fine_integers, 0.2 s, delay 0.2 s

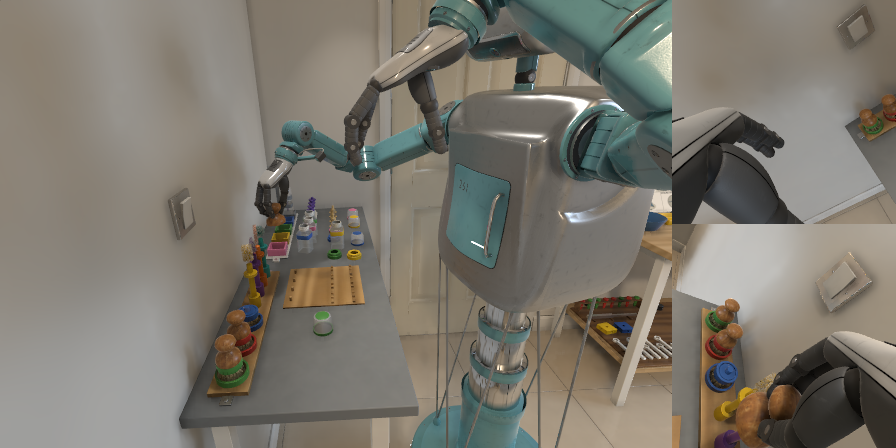R 556 -242 268, 8 -2 -100, 79 61 5, 19, tips 15 28 124, 24 61 125, 6 63 125. L 396 231 492, 0 0 -100, -100 0 0, 96, tips 15 12 123, 21 -106 124, 4 -106 125. Base. Camera 566 651 570, -18 -91 -37, -98 21 -5
55555,-24152,26764,13597,27466,305,1877,1516,2793,12408,2411,6074,12504,596,6267,12501,39618,23056,49162,-22210,22205,9,9600,1520,1202,12309,2118,-10568,12423,410,-10622,12529,0,0,0

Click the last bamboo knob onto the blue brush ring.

61726,-16638,25009,14788,26559,414,390,1627,3996,12116,2315,5553,12323,572,5744,12293,39632,23071,49139,-22214,22218,4,9600,1520,1202,12309,2118,-10568,12423,410,-10622,12529,2,16,0
